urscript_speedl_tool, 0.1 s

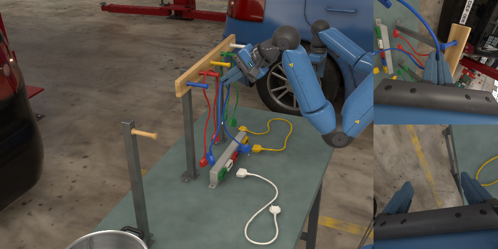R 514 821 1786, 0 100 0, -55 0 -83, 94. L 87 550 1225, -69 63 34, -56 -77 30, 5. Base. Camera 980, -3 49 87, 100 6 0

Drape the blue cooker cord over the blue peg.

speedl(in_tool([0.000, 0.000, 0.000, 0.00, 0.00, 0.00]), a=5) # right
rq_move(0) # right
speedl(in_tool([0.061, 0.114, 0.110, 0.40, -0.03, 0.00]), a=5) # left
rq_move(255) # left
set_base([0.000, 0.000, 0.00])
